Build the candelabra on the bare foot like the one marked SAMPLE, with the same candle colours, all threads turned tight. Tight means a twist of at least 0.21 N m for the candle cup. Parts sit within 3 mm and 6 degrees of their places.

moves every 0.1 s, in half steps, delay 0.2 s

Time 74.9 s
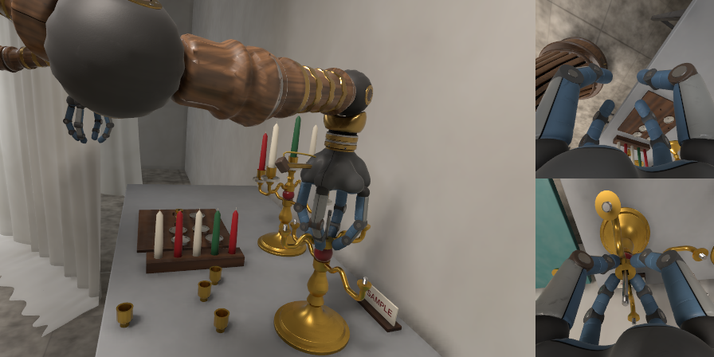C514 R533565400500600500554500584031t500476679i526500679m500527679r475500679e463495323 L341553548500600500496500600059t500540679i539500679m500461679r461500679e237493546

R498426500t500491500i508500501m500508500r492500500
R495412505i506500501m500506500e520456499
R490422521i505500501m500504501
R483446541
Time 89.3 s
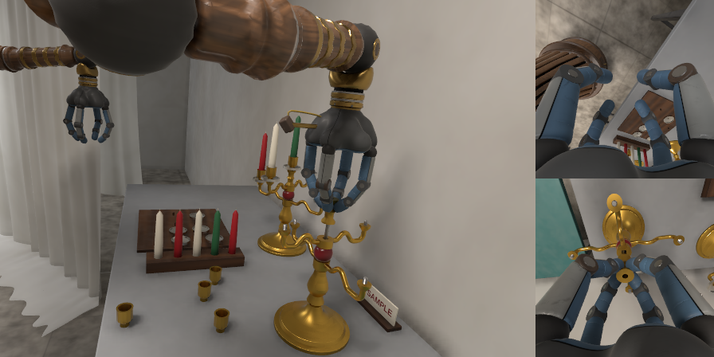C514 R533548400501600502553498585012t500485678i516500678m500516678r484500678e465486320 L341553547500600500496500600059t500540679i539500679m500461679r461500679e237493546

R494512499
hold
hold
R496496501t500509495i484499491m501485492r516500491
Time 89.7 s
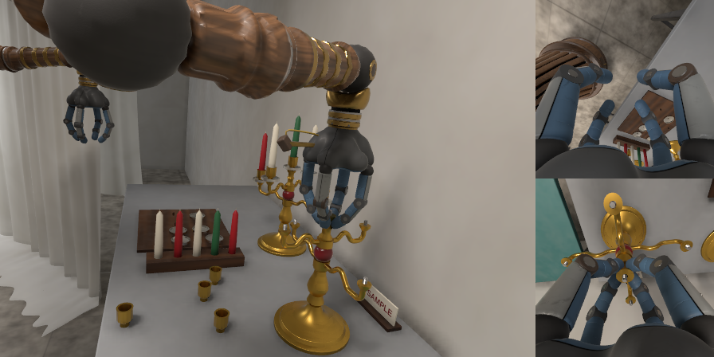C514 R533555400501600502553498585012t500485678i516500678m500516678r484500678e464489320 L341553547500600500496500600059t500540679i539500679m500461679r461500679e237493546

Rt500503498i494500497m500495497r506500497
Rt500499500i501500500m500501500r499500500
R496494501t500499500i501500500m500501500
Rt500499500i502500500m500501500r499500500
R496492499t500498499i502500499m500502499r499500499
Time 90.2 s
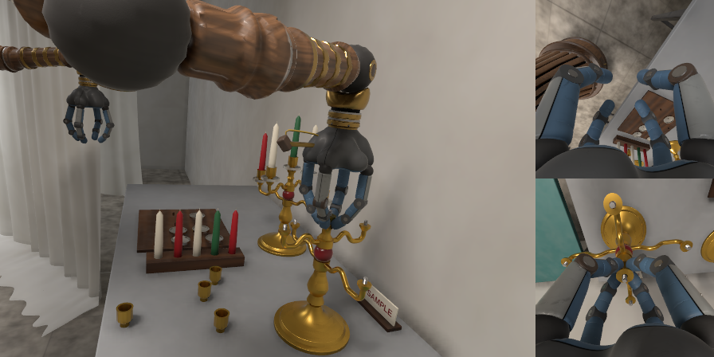C514 R533555400501600502553498585015t500483678i516500679m499518679r483500679e464489320 L341553547500600500496500600059t500540679i539500679m500461679r461500679e237493546

R496476499t500494499i506500499m501505499r495500499
R497460503t500487500i512500500m501513499r488500499
R492456520500498500500t500484501i516500501m501520500r481501499
R485462542t500483501i519500501m500520501r477501499
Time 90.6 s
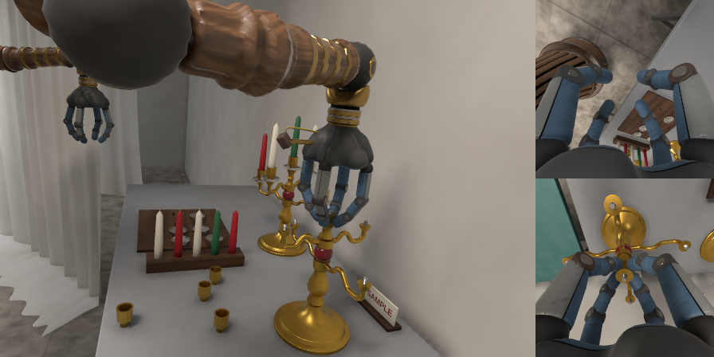C514 R533553400501600502553498585022t500480678i519500678m500521678r479500679e464488320 L341553548500600500496500600059t500540679i539500679m500461679r461500679e237493546

R469482562500496500500t500487501i516500501r485500501e520494534
R452502577r493500501e517504539
R439518575500496500500e513514540
R434528570500496500500r501500500
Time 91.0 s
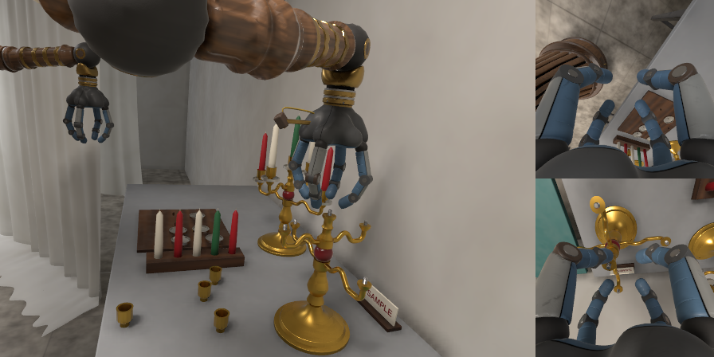C514 R530546409501600502551498586063t500460679i539500679m500542679r457500678e468485324 L341553548500600500496500600059t500540679i539500679m500461679r461500679e237493546

R431534565500496500500
R428536564500496502500
R428536564500496500500e501530539
R428536564500496500500e504526542
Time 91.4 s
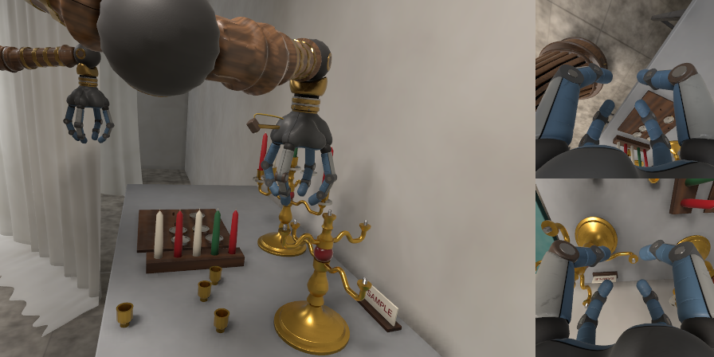C514 R516552425501600501549498587068t500457679i544500679m500544679r456500679e469490331 L341553548500600500496500600059t500540679i539500679m500461679r461500679e237493546

R431534565500496502500e503526549
R430532569500496502500e502526553
R432526571500496500500e503524559
R433522573500496500500e504522563
